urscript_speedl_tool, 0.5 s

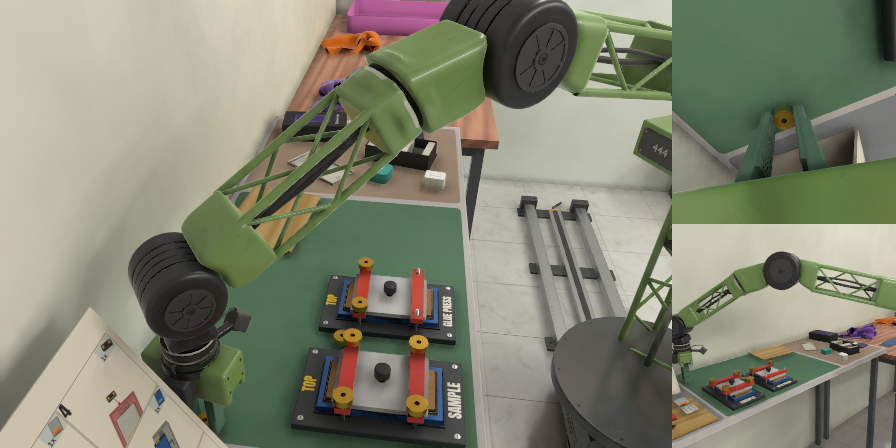R -167 649 474, 0 100 0, 94 0 -34, 24. Base. Camera 1470, 0 57 82, 100 0 0

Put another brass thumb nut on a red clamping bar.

speedl(in_tool([0.062, 0.036, -0.107, 0.00, 0.00, -0.37]), a=5)
rq_move(208)
set_base([0.000, 0.000, 0.000])
